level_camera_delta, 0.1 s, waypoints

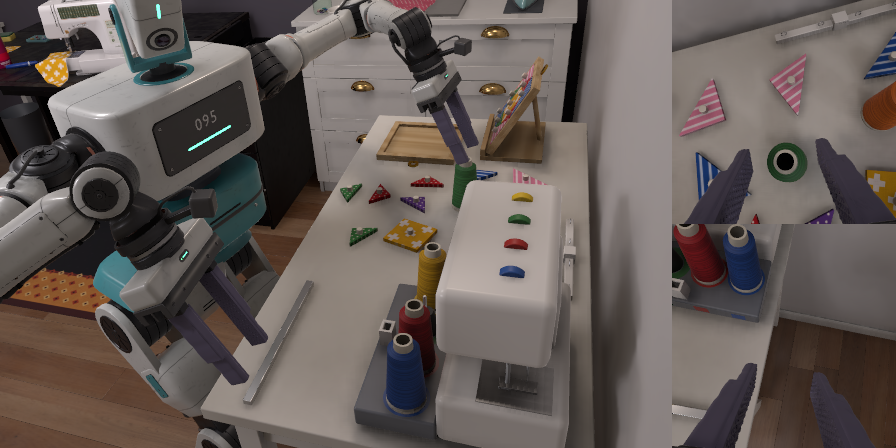R -168 522 502, 41 90 -11, -26 0 -96, 53. L 200 568 1055, 37 91 -18, -44 0 -90, 62. Base. Camera 703, -6 56 82, 99 11 0

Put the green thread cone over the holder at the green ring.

R500500500 L501532500 B500500500
